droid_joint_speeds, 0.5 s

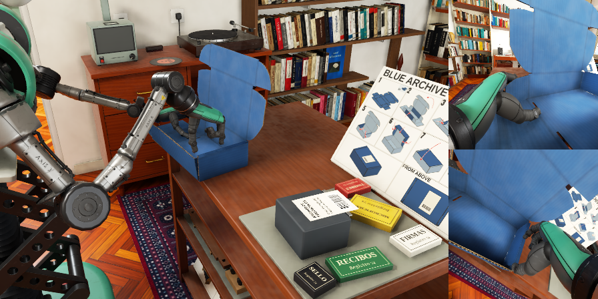R joints 33 18 -19 117 14 -93 20, 537 -145 830, 1 0 -100, 99 11 1, 43, tips 15 7 124, 15 87 125, 6 43 74, -10 40 66, -22 39 60. L joints 33 47 -48 92 65 3 27, 599 123 750, 37 -73 -58, -88 -9 -46, 61, tips 32 -12 124, 21 -90 125, 4 -87 125, -12 -93 121, -28 -85 109. Torso joints 182. Base. Camera 188 -1024 1298, 37 81 -46, 91 -42 -2

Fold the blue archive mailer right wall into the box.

[0.26, -0.10, -0.04, -0.45, 0.05, 0.11, -0.11, 0.55, 0.000, 0.000, 0.000, 0.000, 0.000, 0.000, 0.000, 0.000, 0.000, 0.000, 0.000, 0.000, 0.000, 0.000, 0.000, 0.00, 0.00, 0.00, 0.00, 0.00, 0.00, 0.00, 0.30, 0.000, 0.000, 0.000, 0.000, 0.000, 0.000, 0.000, 0.000, 0.000, 0.000, 0.000, 0.000, 0.000, 0.000, 0.000, 0.000, 0.000, 0.000, 0.000]
